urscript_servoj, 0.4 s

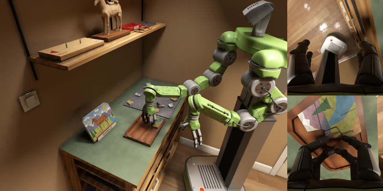R joints -18 22 36 44 138 123 28, 597 -21 853, 4 3 -100, -61 79 0, 32, tips 18 -23 146, 18 25 147, -18 5 141, -18 -7 141. L joints -4 -50 79 88 109 160 -128, 357 181 908, 0 0 -100, 49 -87 0, 126, tips 18 74 147, 18 -74 147, -18 -74 147, -18 74 147. Torso joints 703. Base. Camera 653 965 1680, -2 -85 -52, -100 1 1
servoj([-0.3223, 0.3904, 0.6267, 0.7651, 2.4094, 2.1493, 0.4876]) # right
rq_move(190) # right
set_thumb([0.018, -0.023, 0.146]) # right
set_index([0.018, 0.025, 0.147]) # right
set_middle([-0.018, 0.005, 0.141]) # right
set_ring([-0.018, -0.007, 0.141]) # right
servoj([-0.0626, -0.8660, 1.3855, 1.5279, 1.9037, 2.7955, -2.2300]) # left
rq_move(0) # left
set_thumb([0.018, 0.074, 0.147]) # left
set_index([0.018, -0.074, 0.147]) # left
set_middle([-0.018, -0.074, 0.147]) # left
set_ring([-0.018, 0.074, 0.147]) # left
set_torso([0.703])
set_base([0.000, 0.000, 0.0000])

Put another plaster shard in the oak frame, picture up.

servoj([-0.3224, 0.3734, 0.6364, 0.7767, 2.4062, 2.1543, 0.4849]) # right
rq_move(219) # right
set_thumb([0.018, -0.008, 0.141]) # right
set_index([0.018, 0.001, 0.138]) # right
set_middle([-0.018, 0.003, 0.139]) # right
set_ring([-0.018, -0.004, 0.139]) # right
set_base([0.000, 0.000, -0.0001])
